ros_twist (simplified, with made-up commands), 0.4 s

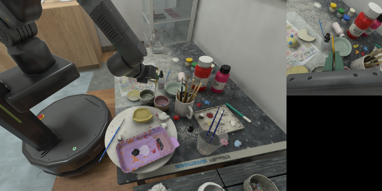R 341 -479 145, 72 -18 -67, 6 -95 31, 4. Camera -100 -757 548, 55 45 -71, 58 -81 -7

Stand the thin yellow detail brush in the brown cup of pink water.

twist: {linear: {x: -0.034, y: -0.099, z: 0.004}, angular: {x: 0.20, y: -0.33, z: -0.65}}
gripper: {position: 0.001}
